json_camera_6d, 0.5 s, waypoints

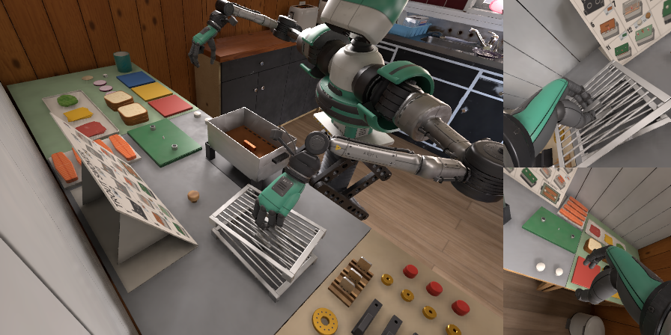R -199 -443 1117, -7 75 65, -83 32 -45, 54, tips 15 12 124, 24 81 126, 6 81 125, -10 40 66, -22 40 59. L 39 128 649, -7 75 65, 74 -40 54, 7, tips 17 -36 124, 23 -60 125, 6 -57 125, -10 -40 60, -21 -40 55. Base. Camera 638, 7 -76 -65
{"right": {"position": [-0.199, -0.443, 1.117], "rotation": [0.549, 0.575, -0.606, -0.833, 0.318, -0.453], "gripper": 0.054, "thumb": [0.015, 0.012, 0.124], "index": [0.024, 0.081, 0.126], "middle": [0.006, 0.081, 0.125], "ring": [-0.010, 0.040, 0.066], "little": [-0.022, 0.040, 0.059]}, "left": {"position": [0.039, 0.128, 0.649], "rotation": [-0.666, -0.524, 0.532, 0.743, -0.397, 0.539], "gripper": 0.007, "thumb": [0.017, -0.036, 0.124], "index": [0.023, -0.060, 0.125], "middle": [0.006, -0.057, 0.125], "ring": [-0.010, -0.040, 0.060], "little": [-0.021, -0.040, 0.055]}, "base": [0.000, 0.000, 0.000]}

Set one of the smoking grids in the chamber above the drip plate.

{"right": {"position": [-0.199, -0.443, 1.117], "rotation": [0.549, 0.575, -0.606, -0.833, 0.318, -0.453], "gripper": 0.054, "thumb": [0.015, 0.013, 0.124], "index": [0.024, 0.081, 0.126], "middle": [0.006, 0.081, 0.125], "ring": [-0.010, 0.040, 0.066], "little": [-0.021, 0.040, 0.059]}, "left": {"position": [0.039, 0.026, 0.617], "rotation": [-0.665, -0.523, 0.533, 0.744, -0.398, 0.537], "gripper": 0.000, "thumb": [0.016, -0.048, 0.120], "index": [0.023, -0.055, 0.124], "middle": [0.006, -0.048, 0.121], "ring": [-0.010, -0.041, 0.058], "little": [-0.021, -0.041, 0.052]}, "base": [0.000, 0.000, 0.000]}
